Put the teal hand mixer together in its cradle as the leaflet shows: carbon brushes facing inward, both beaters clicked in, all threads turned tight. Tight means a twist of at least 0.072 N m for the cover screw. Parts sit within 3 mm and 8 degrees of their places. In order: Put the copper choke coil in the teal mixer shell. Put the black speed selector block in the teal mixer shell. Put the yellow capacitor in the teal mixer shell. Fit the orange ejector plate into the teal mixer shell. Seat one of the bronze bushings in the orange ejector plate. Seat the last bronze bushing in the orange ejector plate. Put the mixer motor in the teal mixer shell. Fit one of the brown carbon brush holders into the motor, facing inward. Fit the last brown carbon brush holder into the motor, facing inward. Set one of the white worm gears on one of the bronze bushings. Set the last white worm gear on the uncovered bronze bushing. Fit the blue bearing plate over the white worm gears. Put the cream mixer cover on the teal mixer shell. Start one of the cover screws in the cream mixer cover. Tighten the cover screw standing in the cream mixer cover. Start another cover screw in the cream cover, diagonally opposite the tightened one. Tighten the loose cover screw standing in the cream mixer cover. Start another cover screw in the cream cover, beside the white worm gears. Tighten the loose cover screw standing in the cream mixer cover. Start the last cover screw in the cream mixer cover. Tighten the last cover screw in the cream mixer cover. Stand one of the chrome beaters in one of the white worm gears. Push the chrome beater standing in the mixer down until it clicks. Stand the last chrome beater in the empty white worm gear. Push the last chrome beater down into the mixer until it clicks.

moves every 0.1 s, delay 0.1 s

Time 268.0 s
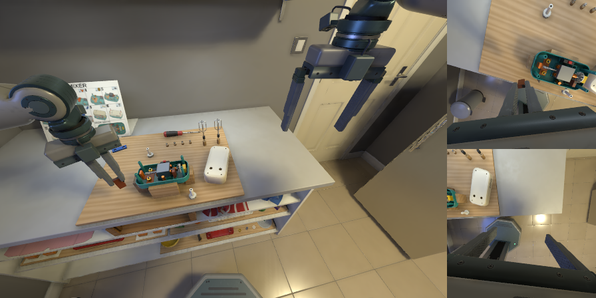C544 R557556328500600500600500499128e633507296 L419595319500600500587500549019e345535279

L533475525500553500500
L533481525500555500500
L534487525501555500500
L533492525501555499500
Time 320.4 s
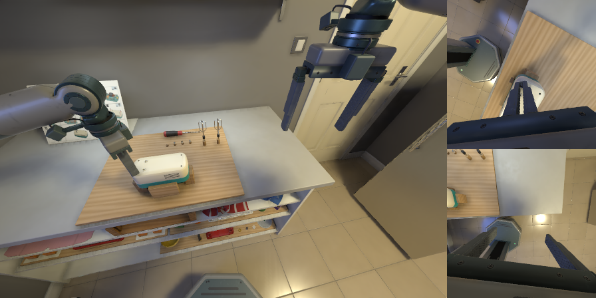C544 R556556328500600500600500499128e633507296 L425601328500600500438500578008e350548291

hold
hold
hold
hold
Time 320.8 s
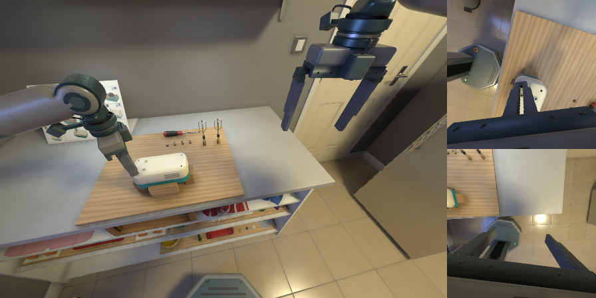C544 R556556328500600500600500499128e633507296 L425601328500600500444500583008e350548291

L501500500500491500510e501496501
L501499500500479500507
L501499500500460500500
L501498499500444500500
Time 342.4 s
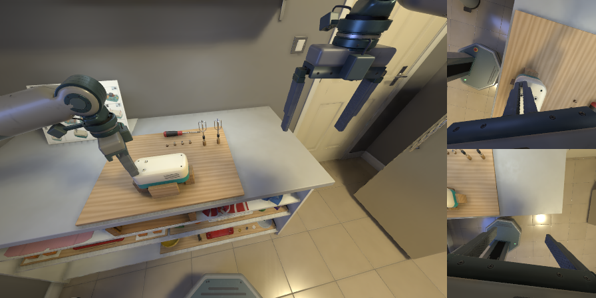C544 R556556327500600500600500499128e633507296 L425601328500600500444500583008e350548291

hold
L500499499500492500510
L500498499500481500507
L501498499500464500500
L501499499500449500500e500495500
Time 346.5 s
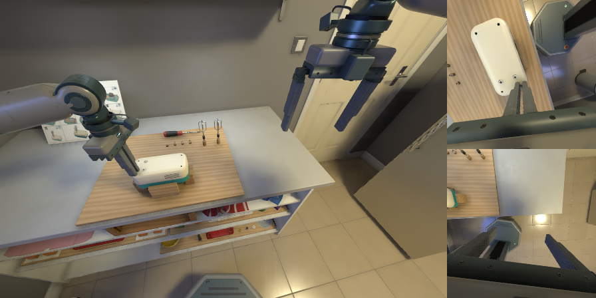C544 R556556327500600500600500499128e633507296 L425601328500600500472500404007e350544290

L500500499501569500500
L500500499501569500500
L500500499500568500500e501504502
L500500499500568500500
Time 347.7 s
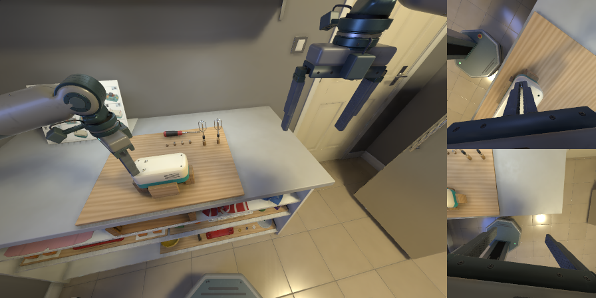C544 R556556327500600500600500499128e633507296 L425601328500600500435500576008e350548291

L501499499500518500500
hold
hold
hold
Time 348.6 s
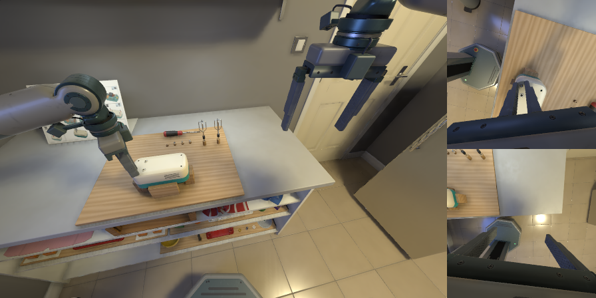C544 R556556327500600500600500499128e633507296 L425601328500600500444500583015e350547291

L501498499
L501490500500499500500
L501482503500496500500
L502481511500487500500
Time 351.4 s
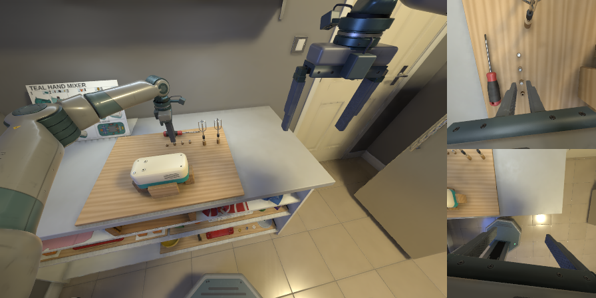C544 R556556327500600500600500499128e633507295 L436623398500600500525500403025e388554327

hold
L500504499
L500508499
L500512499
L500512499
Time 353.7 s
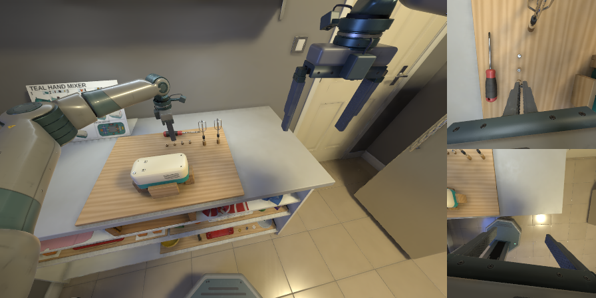C544 R556556327500600500600500499128e633507295 L438619394500600501545501411008e386551325

L515475466499447500500e490487493
L516475465499444499500e493486495
L517477464499443499500e492486494
L517478463499442499500
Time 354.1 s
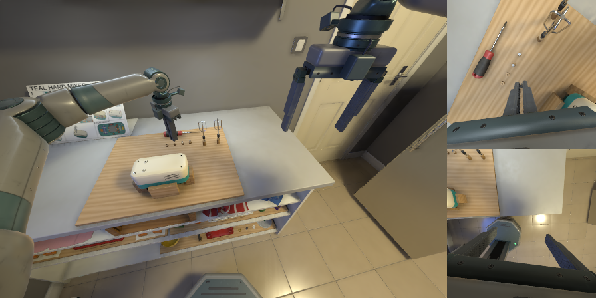C544 R557556327500600500600500499128e633507295 L444610382500600501590500457008e382547323

L517478463499442500500
L517479463499442500500
L517479464499442500500e498486497
L517479464499443499500
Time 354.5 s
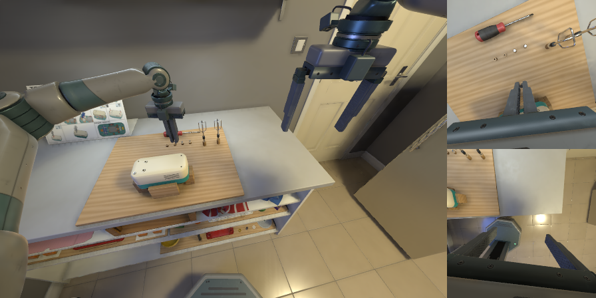C544 R556556327500600500600500499128e633507295 L449605372500600501599500511008e380543321

L516480463499443499500
L517480463500442500500
L516481463500442500500
L516481465500444500500e502482498
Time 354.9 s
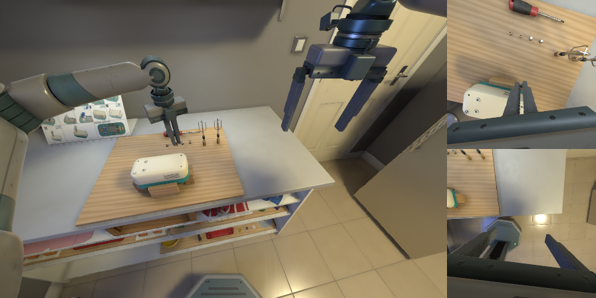C544 R556556327500600500600500499128e633507295 L455598360500600501568500574008e380538320

L515483467499448499500e502483498
L513485472499455499500e503482498
L510488477499464499500e503487499
L507492485500476500500
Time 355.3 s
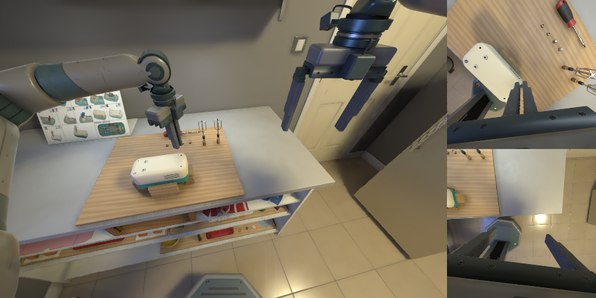C544 R556556327500600500600500499128e633507295 L458593351500600500526500596008e380532319

hold
hold
L500499498
hold
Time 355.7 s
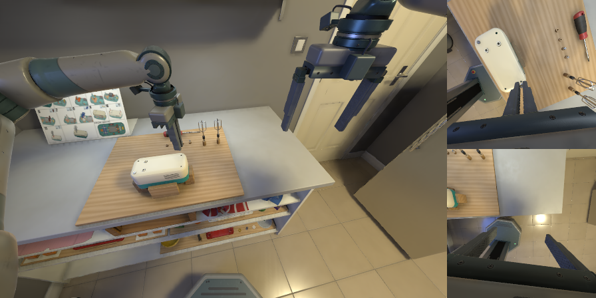C544 R556556327500600500600500499128e633507295 L460592349500600500511500599008e380531319

hold
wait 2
L500505498500496500500
L500511497500492500500
L500514497500489500500
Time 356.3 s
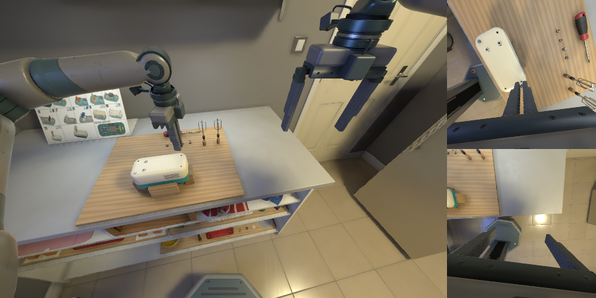C544 R556556327500600500600500499128e633507295 L460594348500600500506500600008e380532319

L499513497500488500500
L499510498500491499500
L500508499
L500508499
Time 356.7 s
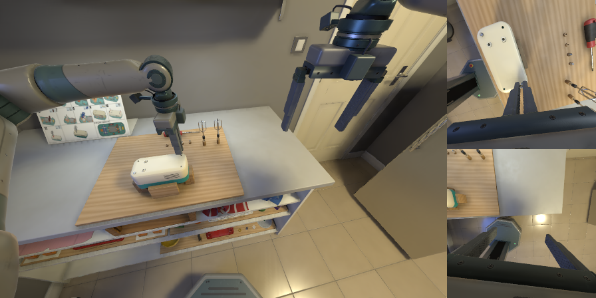C544 R556556327500600500600500499128e633507295 L460597348500600500497500600008e380534319

L500508499
hold
hold
hold
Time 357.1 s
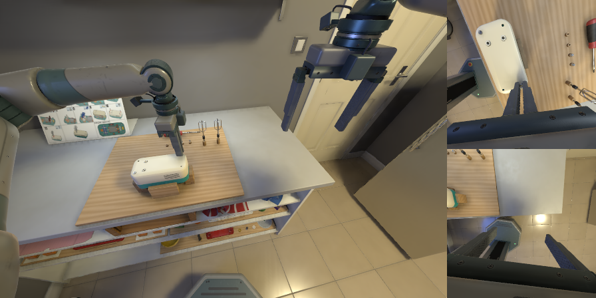C544 R556556327500600500600500499128e633507296 L460599348501600500496500600008e379535320

hold
L499500499
L499498499
L499497499
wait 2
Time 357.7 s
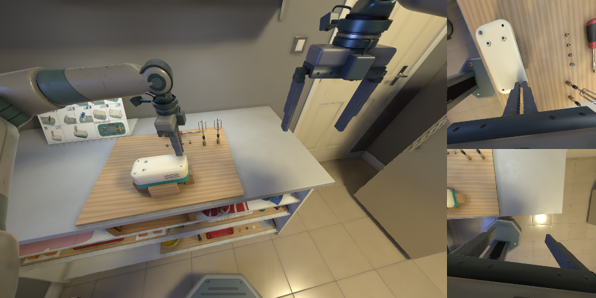C544 R556556327500600500600500499128e633507295 L460598348501600500496500600008e379534319

L500500499
L500502499
L500504499
hold
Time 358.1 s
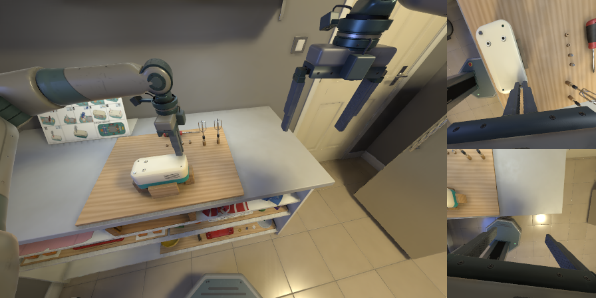C544 R556556327500600500600500499128e633507295 L460599348500600500496500600008e379535319

hold
hold
hold
L499502499
L499504499
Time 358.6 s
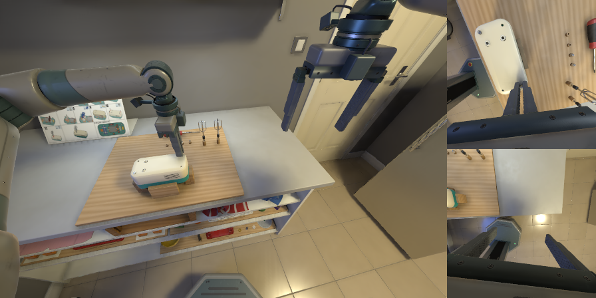C544 R556556327500600500600500499128e633507295 L460600348501600500496500600008e379535319

L499505499
L500504499500501500500
L500502499500509500500
L500501499500521501500
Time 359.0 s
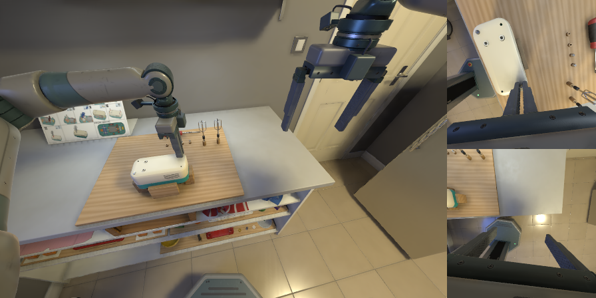C544 R556556327500600500600500499128e633507295 L460601348500600500501500600008e379536319

L500501499500539501500
L500501499500556500500
L500501499500568500500e501508502
L500501499500573500500
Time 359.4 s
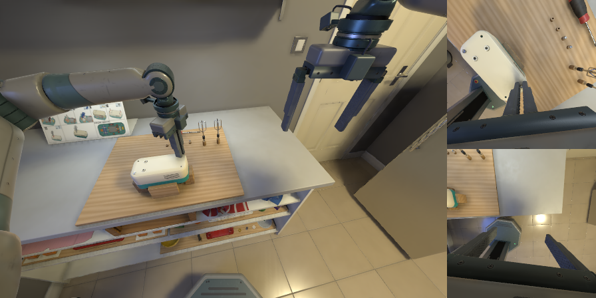C544 R556556327500600500600500499128e633507295 L460601348500600500548500588008e380538320

L500501499500576500500
L500501499500576500500
L501501499500577500500e501507502
L501501499500576500500
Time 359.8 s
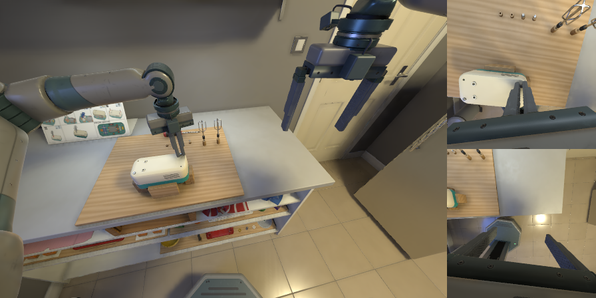C544 R556556327500600500600500499128e633507295 L460601349500600500599500513008e380540321

L501501498500576500500
L500501498500576500500
L500501498500577500500
L500501498500577500500
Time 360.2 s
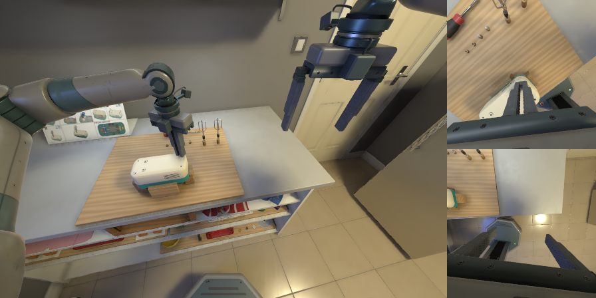C544 R556556327500600500600500499128e633507295 L460601349500600500583500444008e380542321

L500501498500577500500e502507502
L500501498500577500500
L500501498500577500500
L500501498500576500500
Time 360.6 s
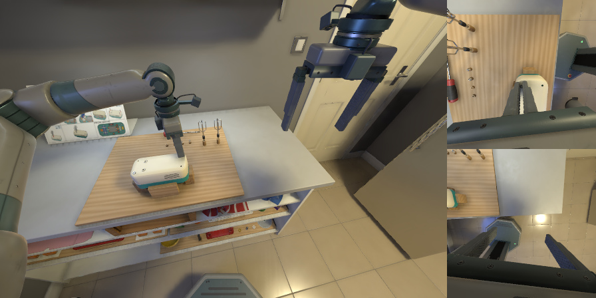C544 R556556327500600500600500499128e633507295 L460601349500600500513500401008e380544322

L499501498500576500500
L499501498500576500500e501505501
L499501498500577500500
L499501498500577500500
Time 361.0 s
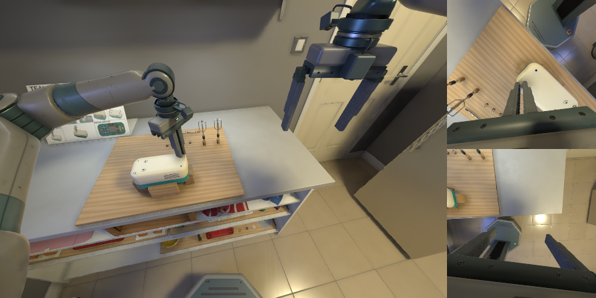C544 R556556327500600500600500499128e633507295 L460601348500600500435500424008e380546322

L499501498500577500500
L499501498500577500500
L499501499500576500500e501506501
L499501499500576500500
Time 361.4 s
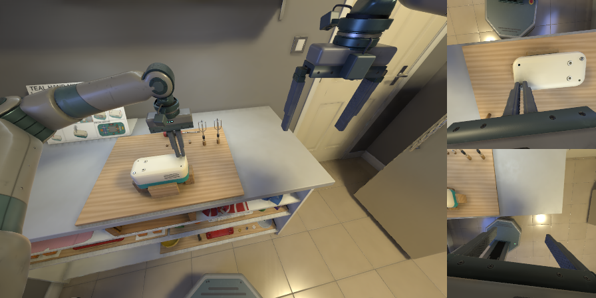C544 R556556327500600500600500499128e633507295 L460601348500600500400500507008e381548322

L499501499500576500500
L499501499500575500500
L499500499500568500500
L500500499500557500500
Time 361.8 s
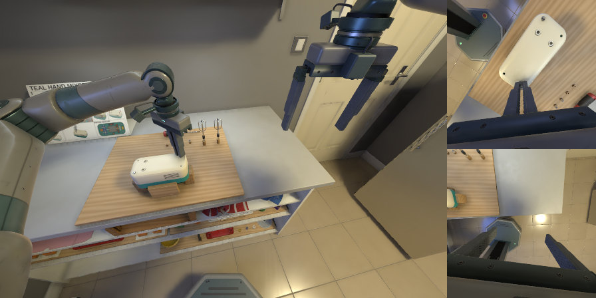C544 R556556327500600500600500499128e633507295 L460601348500600500435500576008e381550322

L500500499500538500500
Le500499500
hold
hold
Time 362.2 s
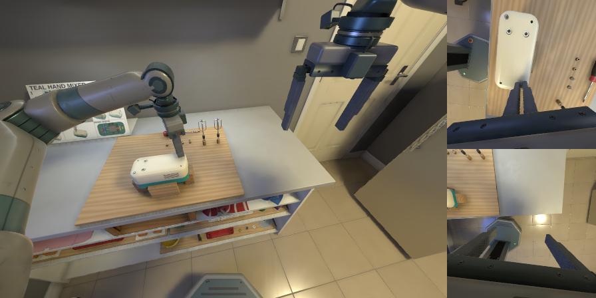C544 R556555327500600500600500499128e633507295 L460600348500600500455500589008e381550322

hold
hold
L500500499500491500510
L501499499500479500507
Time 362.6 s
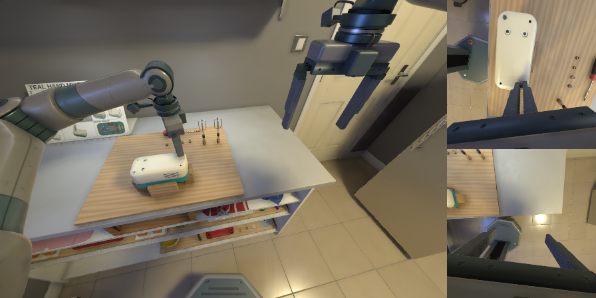C544 R556554327500600500600500499128e633506295 L460600348500600500452500587018e381549322

L501499499500460500500
L501498499500444500500
L500499499500433500500e501494500
L500499499500428500500
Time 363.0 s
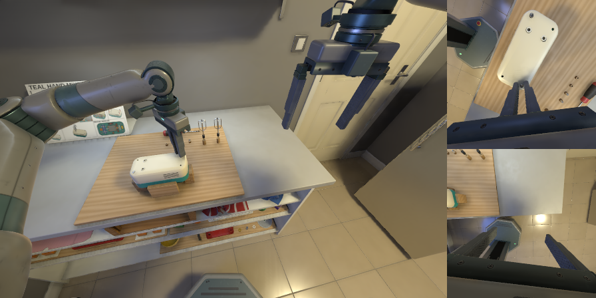C544 R556554327500600500600500499128e633506295 L460600348500600500416500554015e381548322

L499499499500425500500
L499499499500424500500
L500499499501424500500e499493499
L500499499501424500500
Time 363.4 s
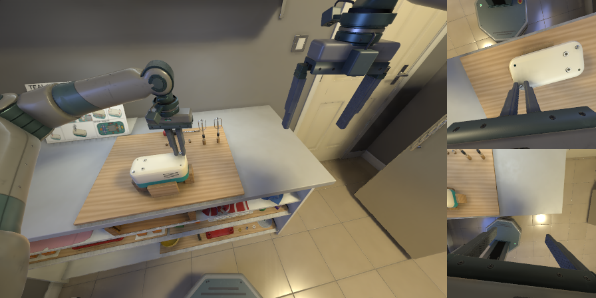C544 R556554327500600500600500499128e633506295 L460599348500600500407500464015e380546322

L500499499500424500500
L500499499500424500500
L500499499500424500500e499493499
L500499499500424500500
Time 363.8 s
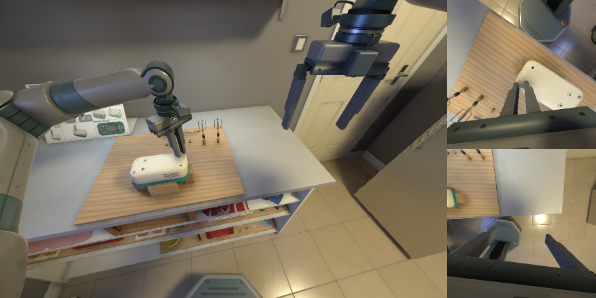C544 R556555327500600500600500499128e633506295 L460600348500600500455500411015e380544321

L499499499500424500500
L499499499500425500500
L499499499500425500500e500492499
L500499499500424500500
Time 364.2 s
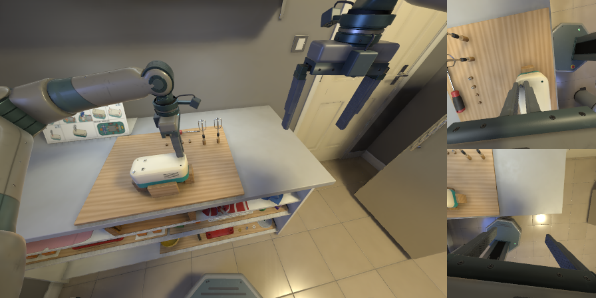C544 R556555327500600500600500499128e633506295 L460600348500600500536500407015e380542321

L500499499500424500500
L500499499500424500500
L500499499500424500500e500492499
L500499499500424500500
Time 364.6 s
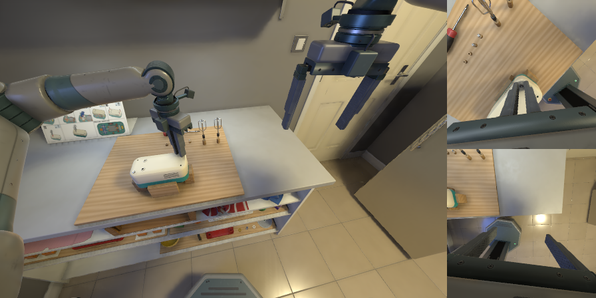C544 R556555327500600500600500499128e633506295 L460600348500600500597500474015e380539321

L500499499500424499500
L500500499500424499500e500491498
L500499499500424500500
L499499499500424500500
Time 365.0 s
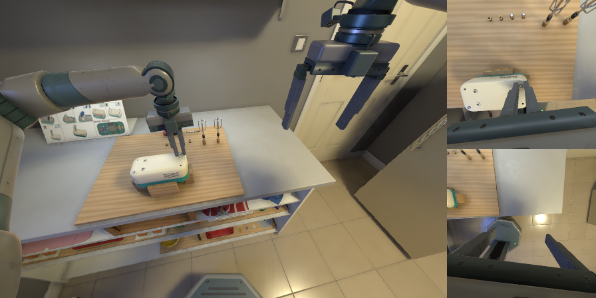C544 R556555327500600500600500499128e633506295 L460600348500600500589500546015e380536320

L500499498500425500500
L500499499500426500500
L500499499500434500500e501491499
L500499499500445500500
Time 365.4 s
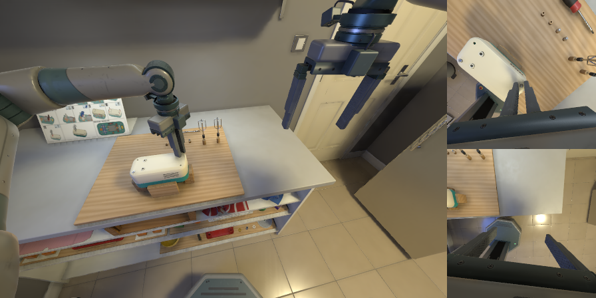C544 R556554327500600500600500499128e633506295 L460600348500600500521500598015e380533320

L500499499501463500500
hold
hold
hold
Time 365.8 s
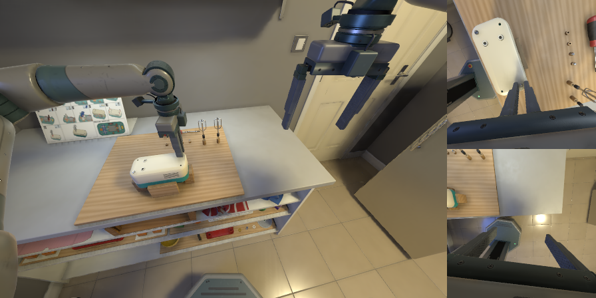C544 R556555327500600500600500499128e633506295 L460600348500600500497500600015e380531319

hold
hold
L499499499500509500485
L499499498500521500500
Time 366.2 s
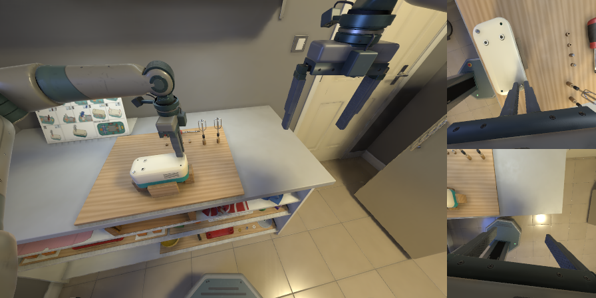C544 R556555327500600500600500499128e633506295 L460600348500600500501500600008e380532319

L499499499500540500500
L499499499500556500500
L500499499500567500500e500509502
L500500499500573500500
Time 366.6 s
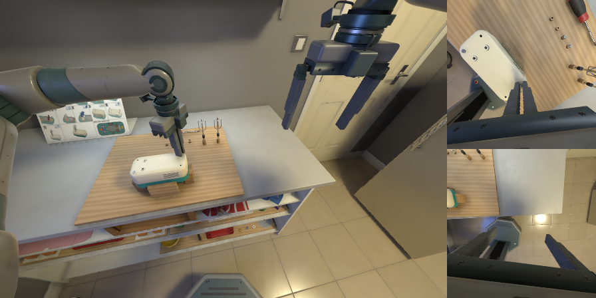C544 R556555327500600500600500499128e633506295 L460600348500600500549500587008e380534319

L500499499500575500500
L500499499500575500500
L500499499500575500500e500509502
L500499499500576500500
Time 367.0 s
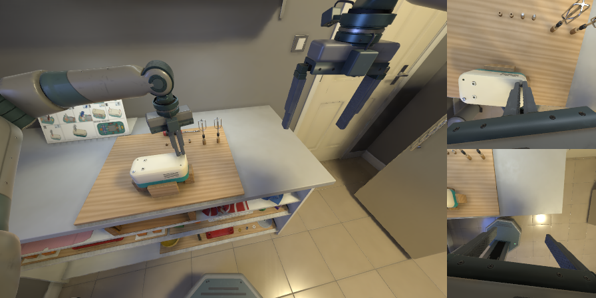C544 R556554327500600500600500499128e633506295 L460600348500600500599500513008e380537320

L500499499500576500500
L500499499500576500500
L500499499500576500500e501507502
L500499499500576500500
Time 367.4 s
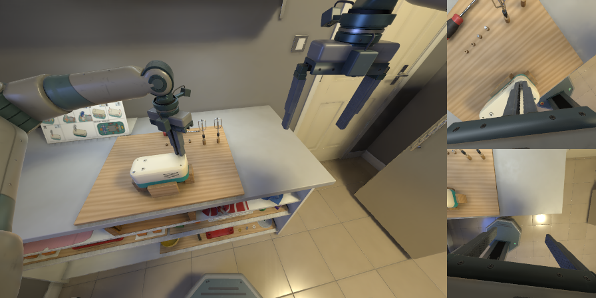C544 R556555327500600500600500499128e633506295 L460600348500600500576500435008e380540321

L500499499501576500500
L500499499501576500500
L500499499501576500500
L500499499500576500500e502506502
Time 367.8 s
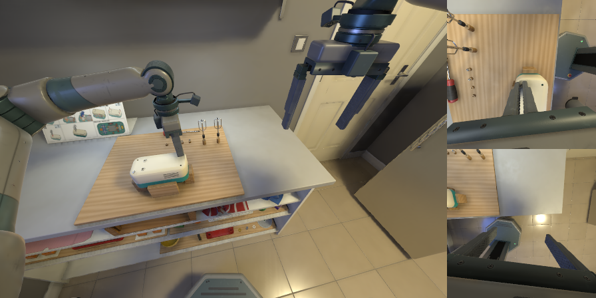C544 R556555327500600500600500499128e633506295 L460600348500600500513500401008e380542321

L500499499500576500500
L500499499500576500500
L500499499501576500500
L500499499500576500500e502506502
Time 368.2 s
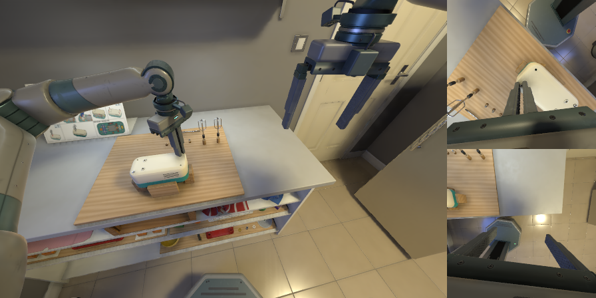C544 R556554327500600500600500499128e633506295 L460599348500600500427500432008e380544321

L500499499500575500500
L500499498500575500500
L500499498500576500500
L500499498500576500500
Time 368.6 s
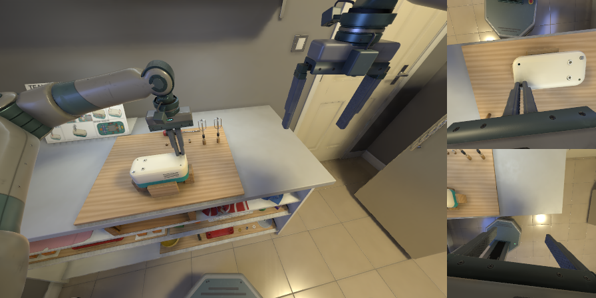C544 R556554327500600500600500499128e633506295 L460599348500600500400500497008e381546322

L500499499500576500500e500507501
L500499499500574500500
L500499499500567500500
L500499499500555500500
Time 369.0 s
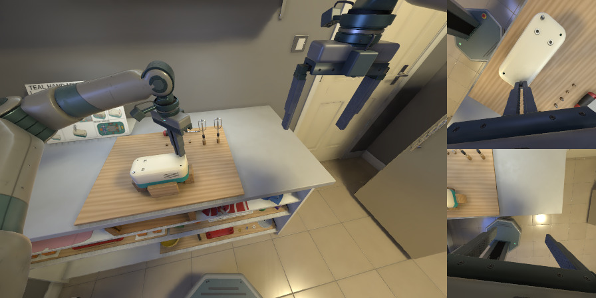C544 R556555327500600500600500499128e633506295 L460600348500600500435500576008e381549322

L500499499500537500500
hold
hold
hold
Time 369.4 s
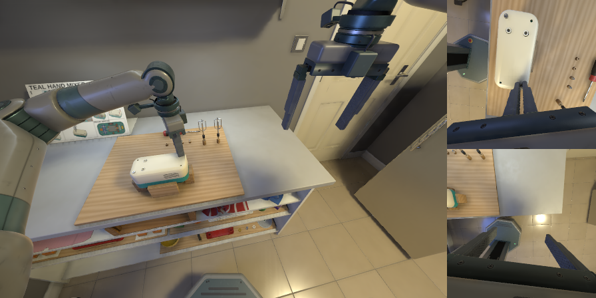C544 R556555327500600500600500499128e633507295 L460600348500600500455500589008e381550322

hold
hold
L499499499500491500510
L499499498500479500507
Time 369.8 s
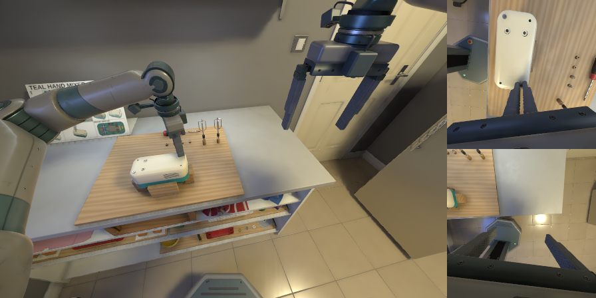C544 R556555327500600500600500499128e633507295 L460600348500600500452500588018e381550322

L499499498500460500500e499494499
L500499499500444500500
L500499499500433500500
L500499499500427499500
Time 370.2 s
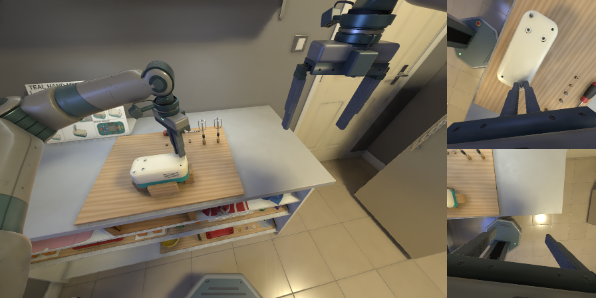C544 R556554327500600500600500499128e633506295 L460600348500600500416500554015e381548322

L500499499500425499500
L500499499500424500500e499493499
L500499499500424500500
L500499499500424500500
